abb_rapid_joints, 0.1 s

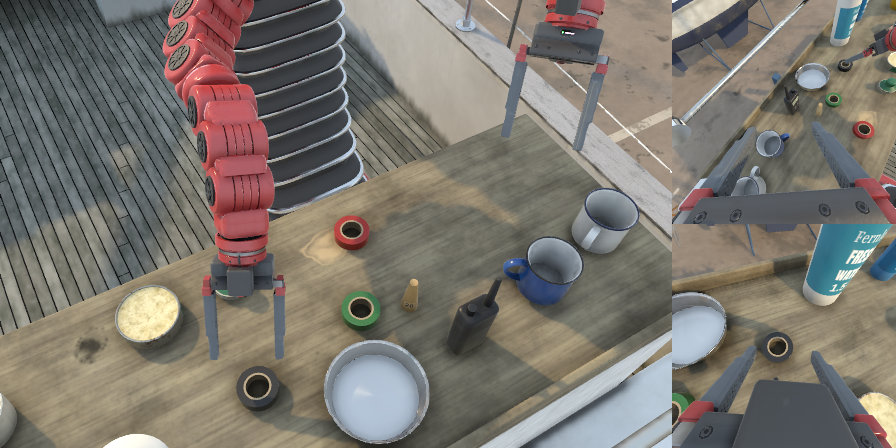R joints -17 8 31 17 39 -22 25, 694 -410 79, 55 -30 -78, -46 -89 2, 80. L joints -17 16 27 24 73 -33 159, 698 42 291, 50 -47 -73, -76 -64 -11, 80. Torso joints 738. Camera 1039 -456 839, -51 28 -81, 48 88 0
T_ROB_R: MoveAbsJ [-17.3,8.0,31.3,16.7,39.5,-22.4,25.2], vmax, fine, tool0;
T_ROB_R: g_MoveTo 80.0;
T_ROB_L: MoveAbsJ [-16.5,15.5,26.9,24.2,72.5,-32.8,158.8], vmax, fine, tool0;
T_ROB_L: g_MoveTo 80.0;
Set_torso [737.7];

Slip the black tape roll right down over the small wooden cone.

T_ROB_R: MoveAbsJ [-21.3,7.6,30.2,15.2,34.0,-19.9,29.7], vmax, fine, tool0;
T_ROB_L: MoveAbsJ [-16.5,15.5,26.9,24.2,72.6,-32.8,158.9], vmax, fine, tool0;
